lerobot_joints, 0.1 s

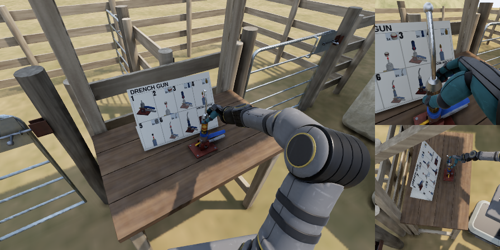R joints 50 28 42 104 54 14 -28, 599 -18 199, 28 63 -73, 91 -41 -1, 38, tips 13 14 105, 18 65 105, 4 65 105. Torso joints 592. Base. Camera 21 146 710, 72 -11 -68, -15 -99 0
{"j1.pos": 49.6, "j2.pos": 27.6, "j3.pos": 41.8, "j4.pos": 104.3, "j5.pos": 54.4, "j6.pos": 14.1, "j7.pos": -28.1, "grip.pos": 48, "thumb_x.pos": 12.8, "thumb_y.pos": 13.7, "thumb_z.pos": 104.5, "index_x.pos": 17.7, "index_y.pos": 64.6, "index_z.pos": 105.3, "middle_x.pos": 3.9, "middle_y.pos": 64.9, "middle_z.pos": 105.3, "t1.pos": 592.4, "forward.pos": 0.0, "left.pos": 0.0, "turn_left.pos": 0.0}

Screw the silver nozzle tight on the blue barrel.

{"j1.pos": 48.9, "j2.pos": 38.0, "j3.pos": 39.1, "j4.pos": 89.8, "j5.pos": 44.0, "j6.pos": 35.8, "j7.pos": -32.9, "grip.pos": 48, "thumb_x.pos": 13.3, "thumb_y.pos": 13.4, "thumb_z.pos": 104.7, "index_x.pos": 17.7, "index_y.pos": 64.7, "index_z.pos": 105.3, "middle_x.pos": 3.9, "middle_y.pos": 64.9, "middle_z.pos": 105.3, "t1.pos": 592.8, "forward.pos": -0.1, "left.pos": 0.1, "turn_left.pos": 0.0}
